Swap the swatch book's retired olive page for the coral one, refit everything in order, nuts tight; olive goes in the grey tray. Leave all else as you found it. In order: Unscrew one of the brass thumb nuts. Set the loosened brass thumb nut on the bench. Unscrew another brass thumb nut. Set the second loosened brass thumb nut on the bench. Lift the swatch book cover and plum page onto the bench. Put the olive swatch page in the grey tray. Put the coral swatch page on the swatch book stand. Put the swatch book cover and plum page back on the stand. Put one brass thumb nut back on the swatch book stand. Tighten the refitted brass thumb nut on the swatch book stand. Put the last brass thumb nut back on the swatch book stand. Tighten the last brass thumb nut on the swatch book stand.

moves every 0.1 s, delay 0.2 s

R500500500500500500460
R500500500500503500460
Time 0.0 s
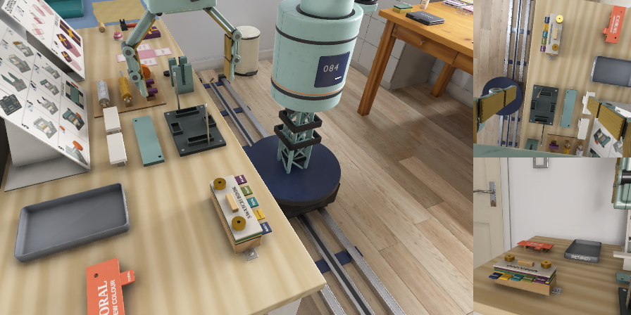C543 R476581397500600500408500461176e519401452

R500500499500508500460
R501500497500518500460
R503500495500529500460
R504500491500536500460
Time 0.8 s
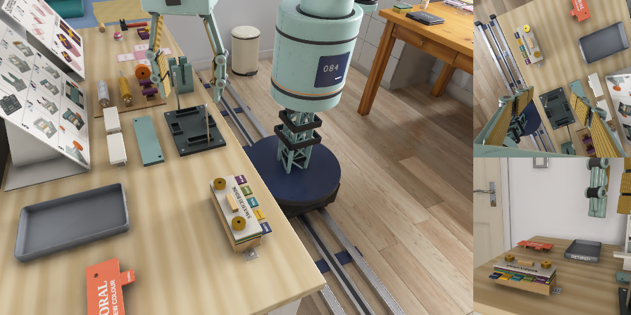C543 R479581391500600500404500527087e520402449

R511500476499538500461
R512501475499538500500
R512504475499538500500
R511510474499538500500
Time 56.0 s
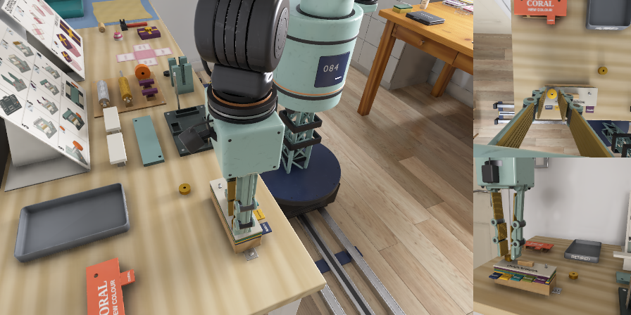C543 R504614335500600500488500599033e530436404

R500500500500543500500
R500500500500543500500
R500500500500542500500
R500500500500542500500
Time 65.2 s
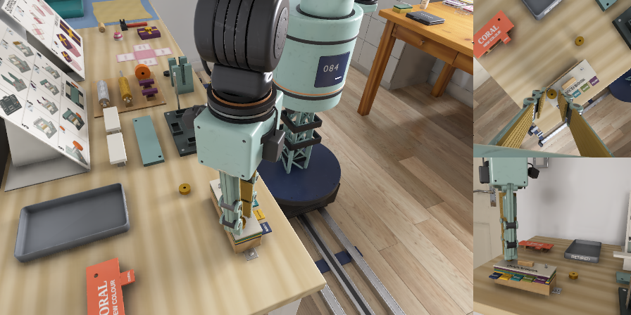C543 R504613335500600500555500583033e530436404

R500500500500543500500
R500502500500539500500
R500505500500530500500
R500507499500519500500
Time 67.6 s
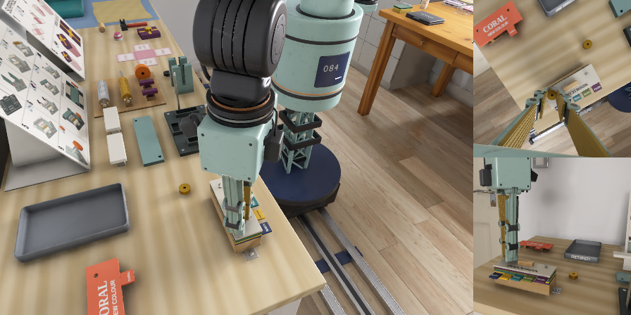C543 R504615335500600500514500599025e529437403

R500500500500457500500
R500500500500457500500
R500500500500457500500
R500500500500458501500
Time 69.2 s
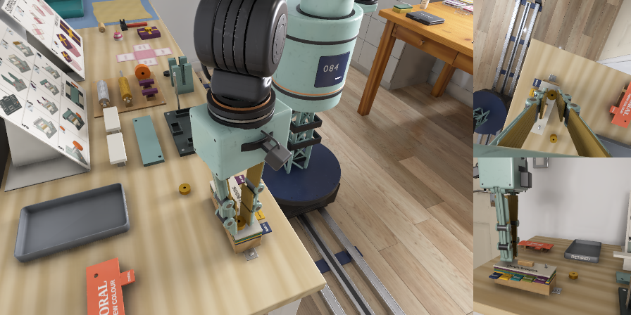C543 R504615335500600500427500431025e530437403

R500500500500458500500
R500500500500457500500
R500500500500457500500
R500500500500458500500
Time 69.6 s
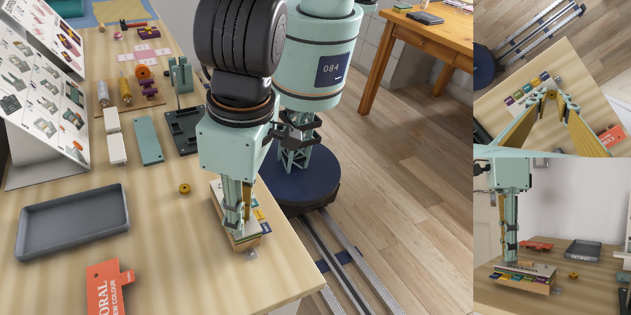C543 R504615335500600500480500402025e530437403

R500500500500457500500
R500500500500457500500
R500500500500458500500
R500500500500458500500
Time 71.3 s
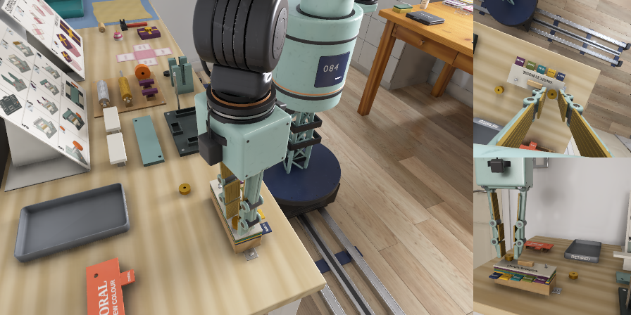C543 R504614335500600500544500410033e530436404

R500500500500543500500
R500500500500543500500
R500500500500543500500
R500500500500542500500
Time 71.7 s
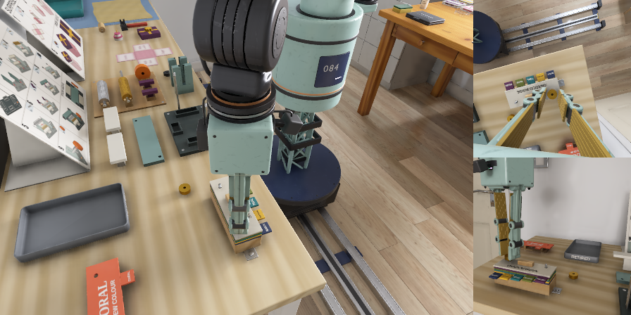C543 R504613335500600500484500401033e530436404

R500500500500542500500
R500500500500543500500
R500500500500543500500
R500500500500543500500
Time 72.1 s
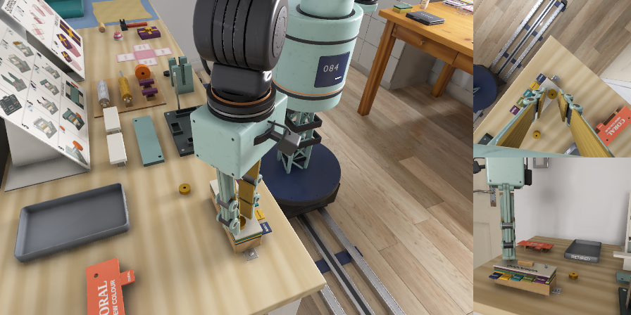C543 R504613335500600500430500429033e530436404

R500500500500542500500
R500500500501542500500
R500500500501543500500
R500500500500543500500
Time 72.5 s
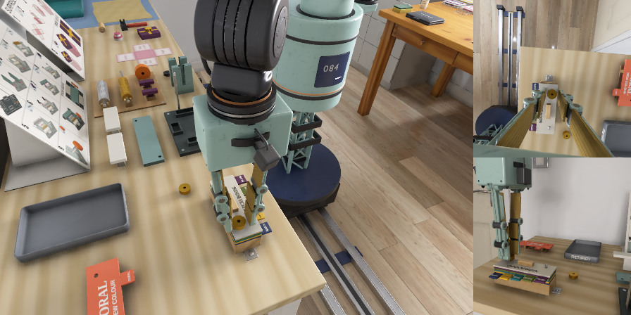C543 R504613335500600500402500483033e530436404

R500500500500543500500
R500500500500542500500
R500500499500543500500
R500500500500543500500
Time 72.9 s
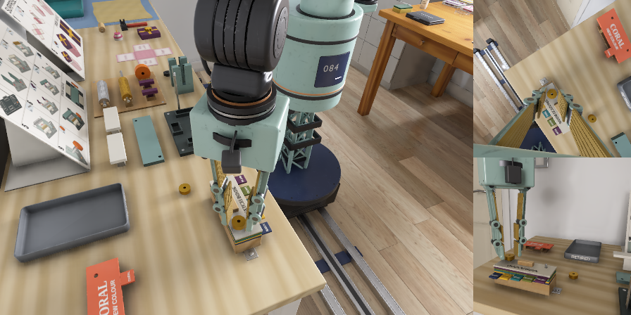C543 R504613335500600500410500543033e530436404

R500500500500543500500
R500500500500542500500
R500500500500542500500
R500500500500543500500
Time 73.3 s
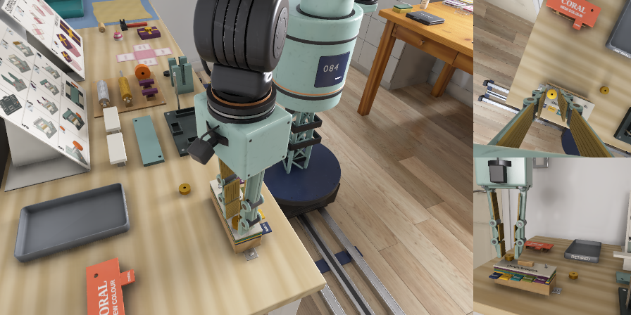C543 R504614335500600500452500587033e530436404

R500500500500543500500
R500500500500543500500
R500500500500542500500
R500500500500542500500
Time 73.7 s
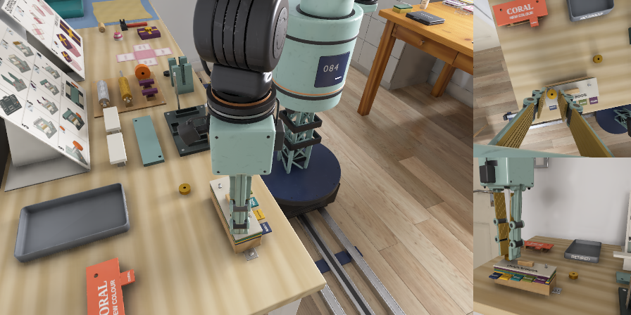C543 R504613335500600500512500599033e530436404

R500500500500542500500
R500500500500543500500
R500500500500543500500
R500500500500543500500
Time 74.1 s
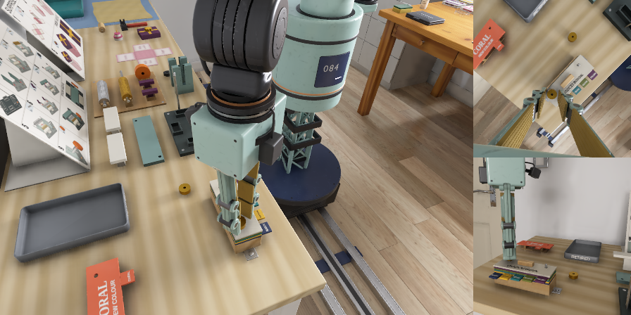C543 R504614335500600500567500574033e530436404

R500501500500539500500
R500504500500530500500
R500506500500519500500
R500504500500509500500
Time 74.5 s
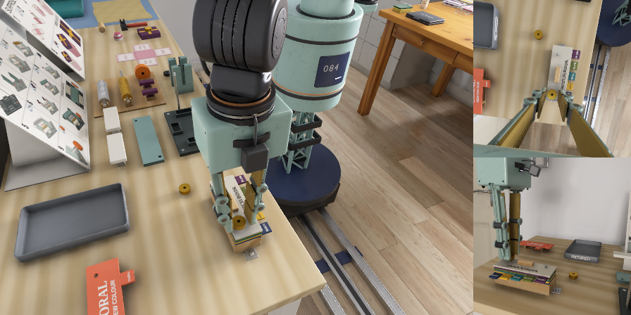C543 R504614335501600500596499529033e530437403

hold
hold
R500500500500499501483
hold
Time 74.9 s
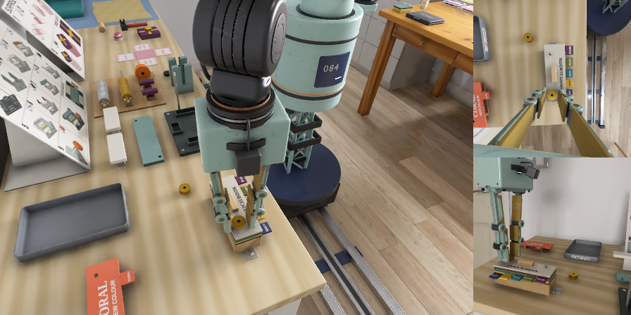C543 R504615335501600500598499521033e530437403

R501500500500500500500
hold
hold
hold
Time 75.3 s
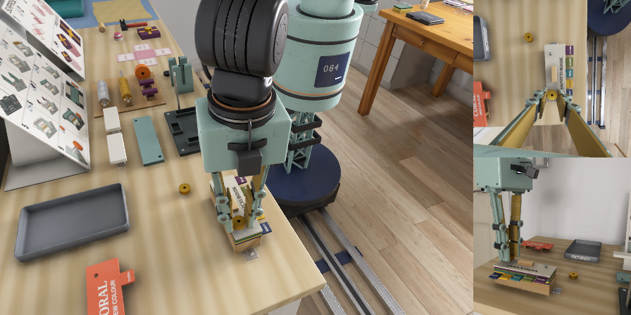C543 R504615335500600500598499521025e530437403

R500501500500492500500
R500500500500476500500
R500500500500463500500
R500500500500458500500
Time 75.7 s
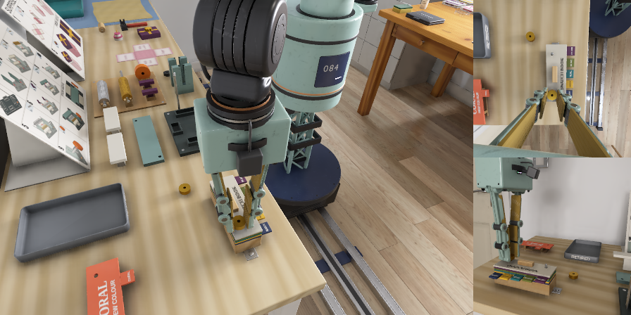C543 R504615335500600500594500535025e530437403

R500500500500457500500
R501500500500457500500
R501500500500457500500
R501500500500458500500
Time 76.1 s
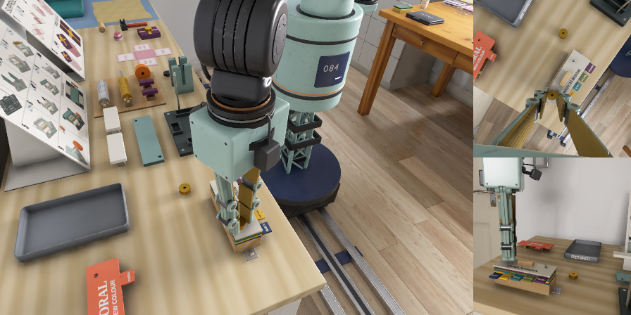C543 R504615335500600500556500583025e530437403

R500500500500458500500
R500500500500458500500
R500500500500457500500
R501500500500457500500
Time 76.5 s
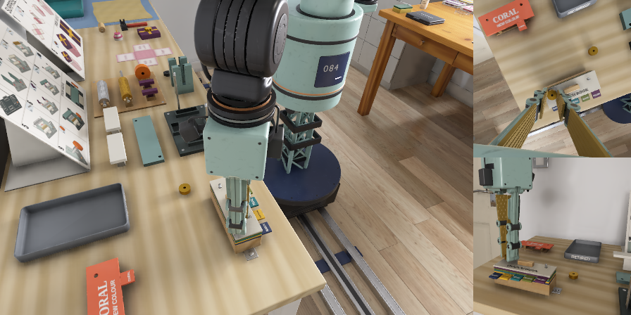C543 R504615335500600500498500600025e530437403

R501500500500458500500
R501500500500458500500
R500500500500457500500
R500500500500457500500
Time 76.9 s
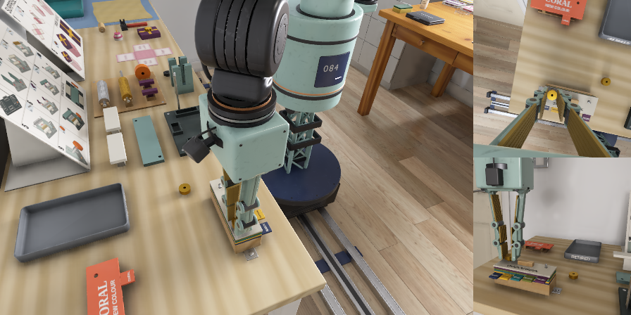C543 R504615335500600500441500581025e530437403

R500500500500458500500
R501500500500458500500
R500500500500457500500
R500500500500457500500
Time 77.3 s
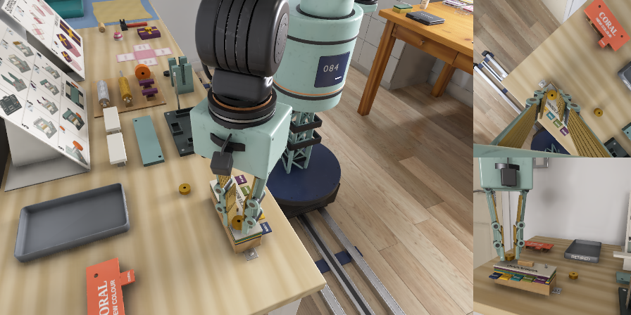C543 R504615335500600500405500532025e530437403

R500500500500458500500
R500500500500458500500
R500500500500458500500
R500500500500457500500
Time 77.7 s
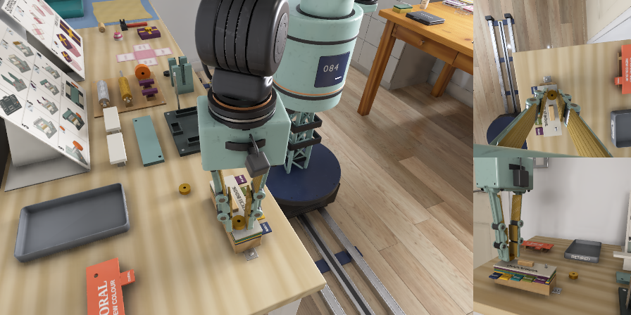C543 R504615335500600500404500471025e530437403

R500500500500457500500
R500500500500457500500
R500500500500458500500
R500500500500458500500
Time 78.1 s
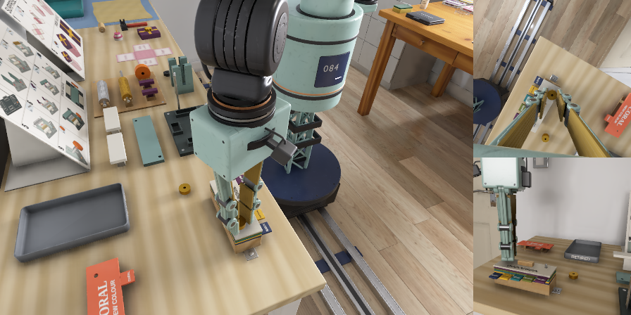C543 R504615335500600500439500421025e530437403

R500500500500457500500
R500500500500457500500
R500500500500458500500
R500500500500458500500
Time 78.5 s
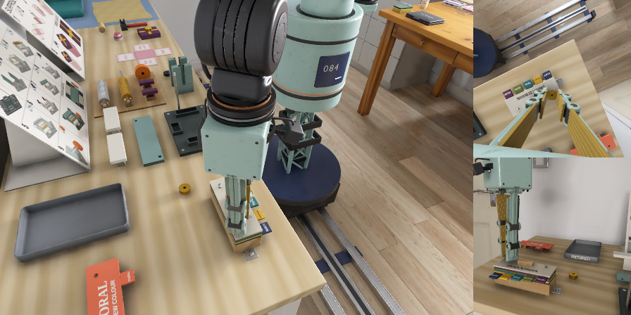C543 R504615335500600500496500400025e530437403

R500500500500457500500
R500500500500457500500
R500500500500458500500
R500500500500458500510
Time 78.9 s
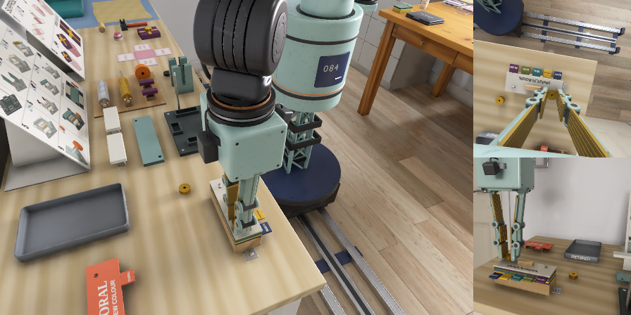C543 R504615335500600500554500416025e530437403

R500500500500470500508
R500500500500486500500
hold
hold
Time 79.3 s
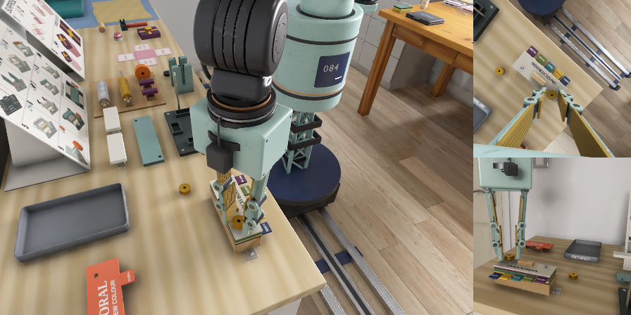C543 R505615335500600500584500446033e530437403

hold
R500498500500508500500
R500495500500518500500
R500495500500530500500
R500498500500538500500
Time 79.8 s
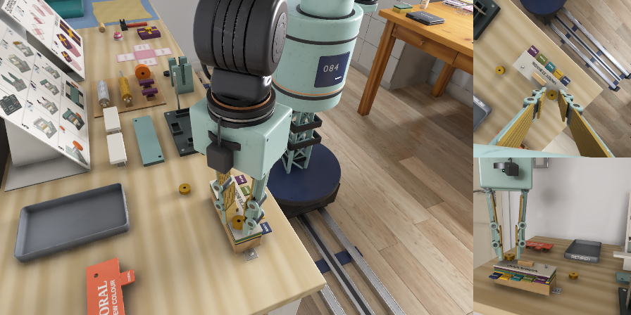C543 R504614335500600500580500440033e530437404

R500501500500542500500
R500500500500543500500
R500500500500543500500
R500500500500542500500
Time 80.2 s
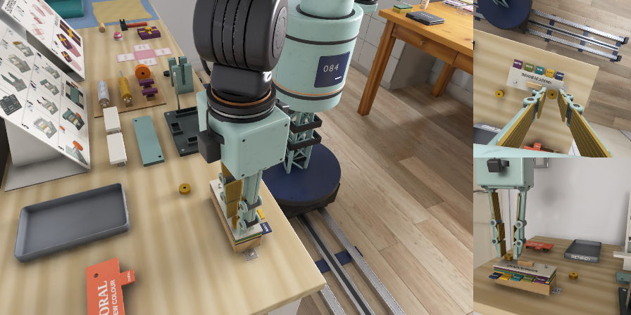C543 R504614335500600500537500407033e530436404

R500500500500542500500
R500500500500543500500
R500500500500543500500
R500500500500542500500
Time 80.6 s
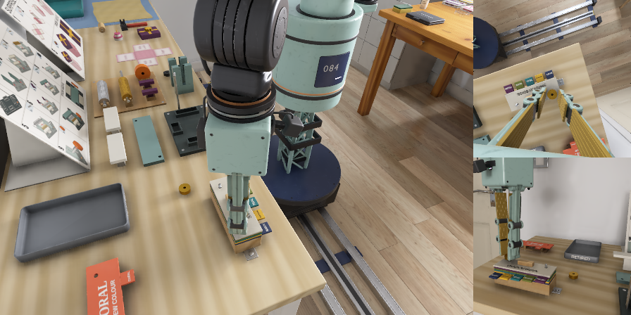C543 R504613335500600500477500403033e530436404

R500500500500542500500
R500500500500543500500
R500500500501543500500
R500500500500543500500
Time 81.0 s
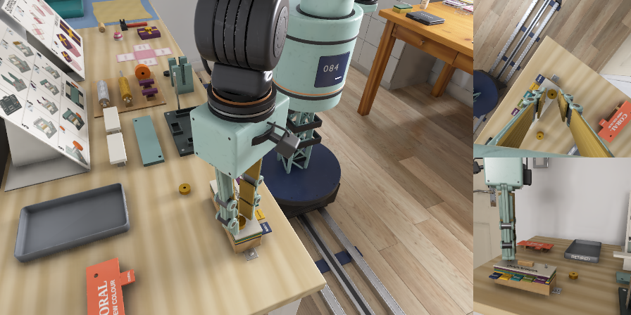C543 R504613335500600499425500434033e530436404

R500500499500543500500
R500500500500542500500
R500500500500542500500
R500500500500543500500
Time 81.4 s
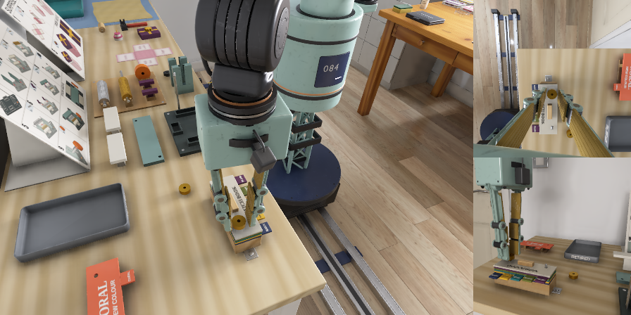C543 R504613335500600500400500491033e530436404

R500500500500543500500
R500500500500542500500
R500500500500542500500
R500500500500543500500
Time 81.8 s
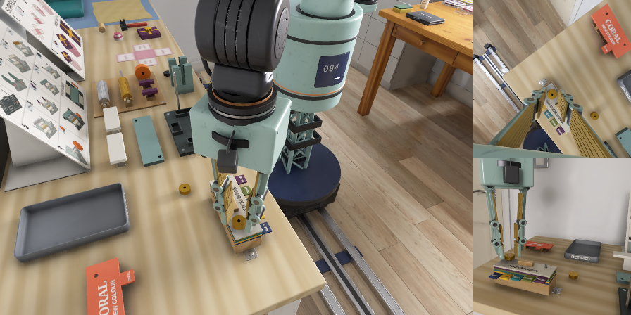C543 R504614335500600500413500550033e530436404

R500500500500543500500
R500500500500542500500
R500500500500543500500
R500500500500543500500
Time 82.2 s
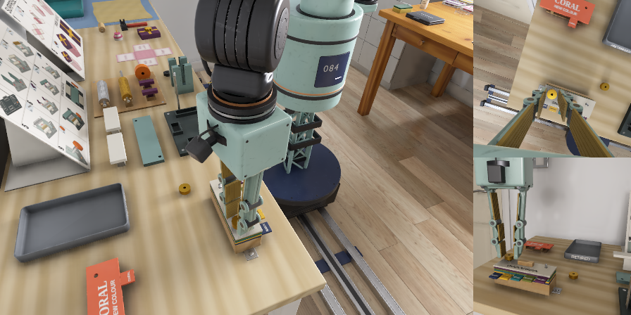C543 R504614335500600500458500591033e530436404

R500500500500543500500
R500500499500542500500
R500500499500543500500
R500500500500543500500
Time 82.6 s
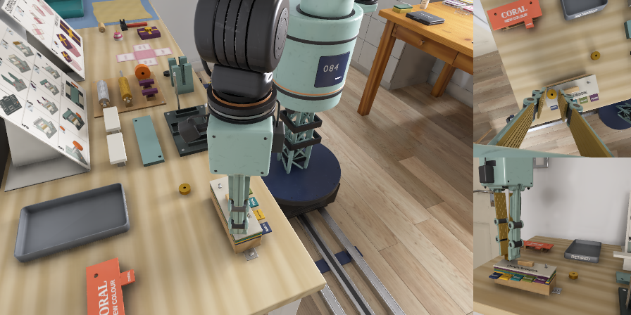C543 R504614335500600501519499598033e530437404

R500500501500542500500
R500500500499542500500
R500500500500543500500
R500501500500539500500
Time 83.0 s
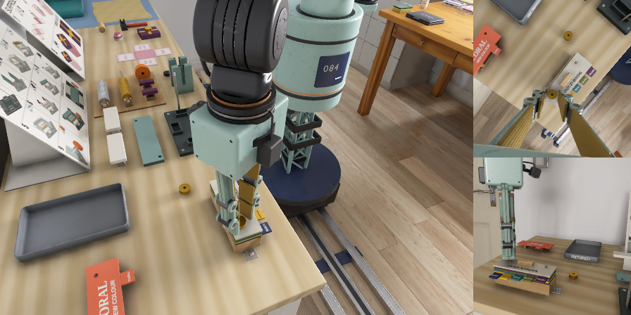C543 R504614335500600500572499569033e530436404

R500504500500530500500
R500505500500519500500
R500503500500509500500
hold
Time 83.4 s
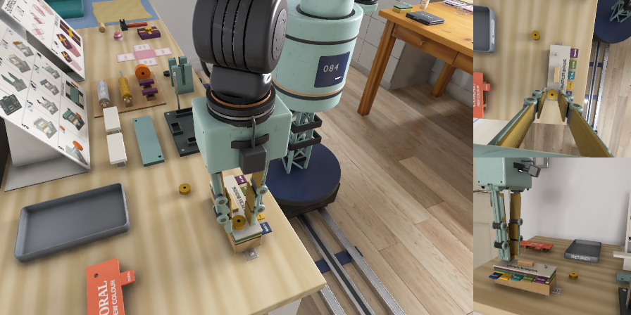C543 R504614335500600500597500526033e530437403

hold
R500500500500499500483
hold
hold
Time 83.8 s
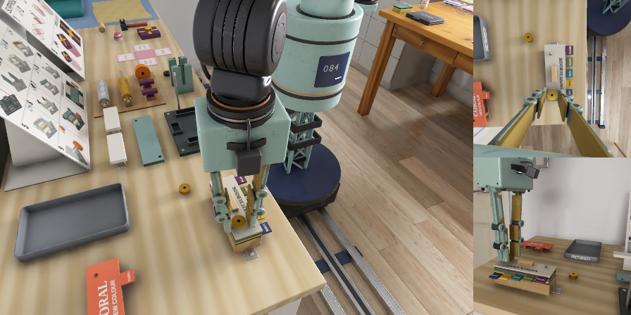C543 R504615335500600500598500521033e530437403

hold
hold
hold
R500500500500493500500
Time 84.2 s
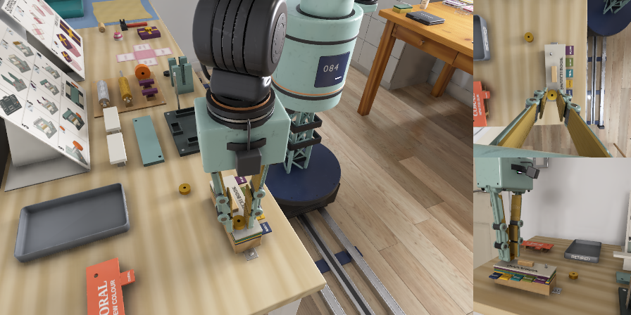C543 R504615335501600500598499522025e530437403

R500500500500477500500
R500500500500464500500
R500500500500458500500
R500500500500458500500
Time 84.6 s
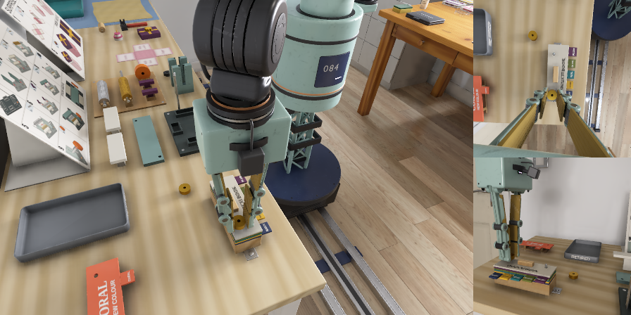C543 R504615335500600500591499542025e530437403

R500500500500458500500
R500500500500458500500
R500500500500458500500
R500500500500458500500
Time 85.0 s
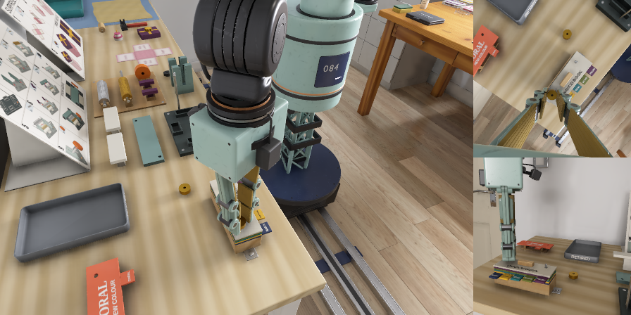C543 R504615335500600500551500586025e530437403

R500500500500458500500
R500500500500458500500
R500500500500458500500
R500500500500458500500
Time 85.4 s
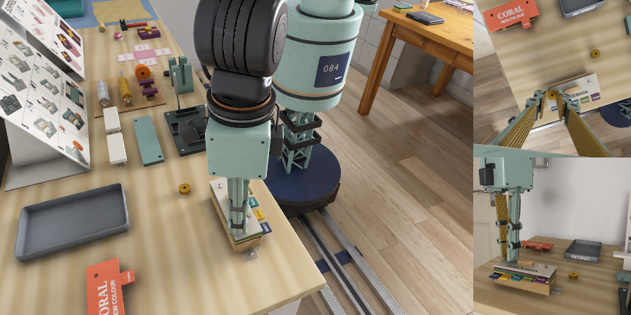C543 R504615335500600500492500600025e530437403

R500500500500458500500
R500500500500458500500
R500500500500458500500
R500500500500458500500
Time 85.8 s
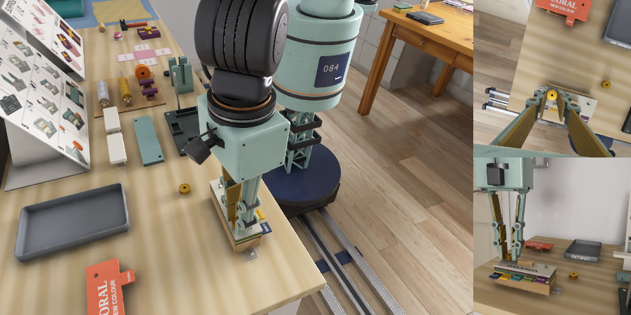C543 R504615335500600500437500577025e530437403

R500500500500458500500
R500499500500458500500
R500499500500458500500
R500499500500458500500
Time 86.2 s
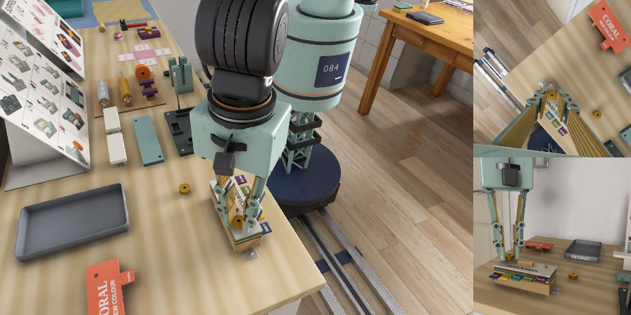C543 R504615335500600500404500527025e530437403

R500499500500458500500
R500499500500458500500
R500499500500458500500
R500499500500458500500
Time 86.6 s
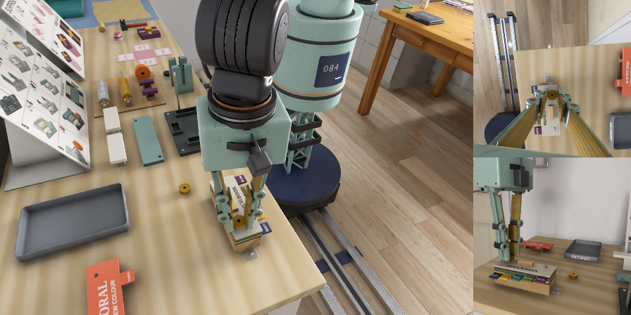C543 R504615335500600500406500467025e530437403

R500499500500458500500
R500499500500458500500
R500499500500458500500
R500499500500458500500
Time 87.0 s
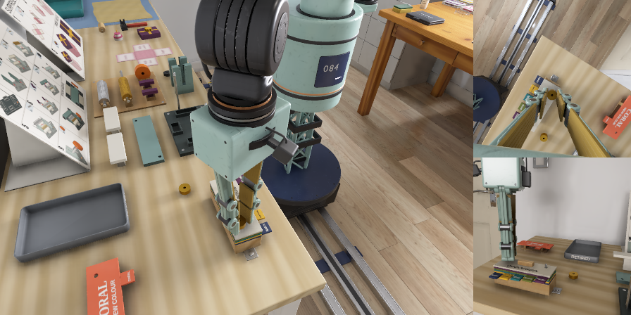C543 R504615335500600500441500419025e530437403

R500499500500458500500
R500499500500458500500
R500499500500458500500
R500499500500458500500
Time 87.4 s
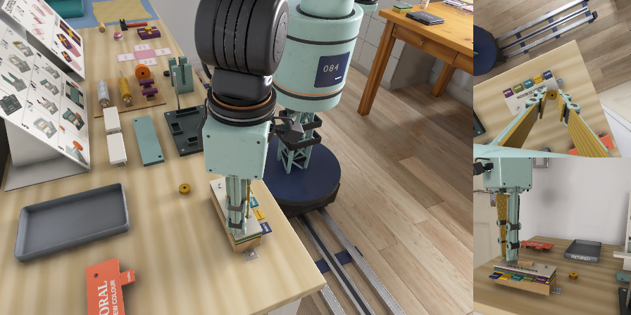C543 R504615335500600500498500400025e530437403

R500499500500458500500
R500499500500458500500
R500500500500459500500
R500499500500470500500
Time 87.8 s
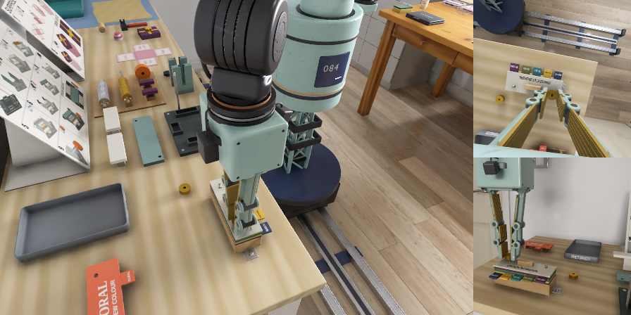C543 R504614335500600500556500417025e530437403

R500498500500487500500
R500497500500497500500
hold
hold
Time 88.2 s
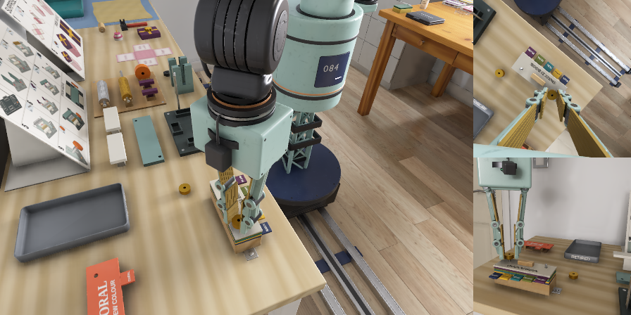C543 R504614335500600500581500441025e530436404

hold
R500493500
R500487500
R500484500
R500488500500501500500
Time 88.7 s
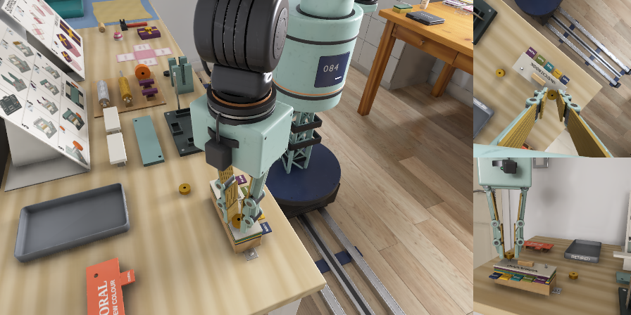C543 R504612335500600500581500441025e530435405

R499493498501505500500
R498497495500512500500
R493500486500524500500
R489501478500535500500
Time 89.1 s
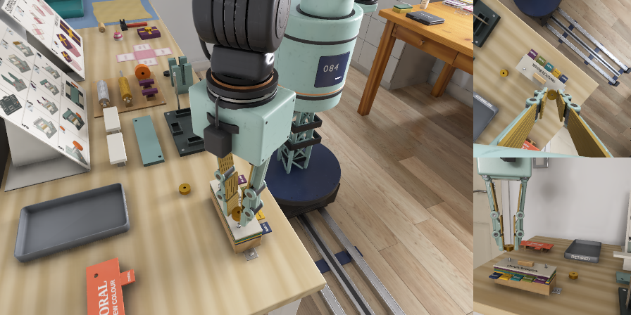C543 R504607335500600500578500437025e531433406

R485500469500541500500
R483502465500542500500
R483505466499543501500
R486512472498540501500
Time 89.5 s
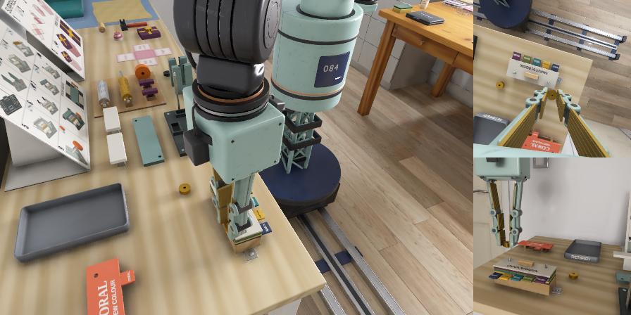C543 R500608325501600501538501407025e528441401

R491523482498530501500
R495533491498518501500
R498538497498509501500
R500534500
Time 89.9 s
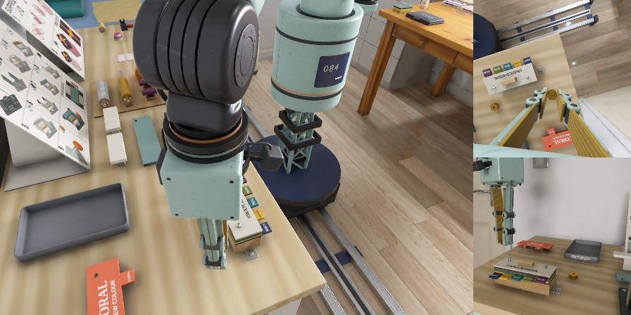C543 R495614314501600502488502401025e525452394

R500526500
R501520501
R500511501
R500505501499500500513
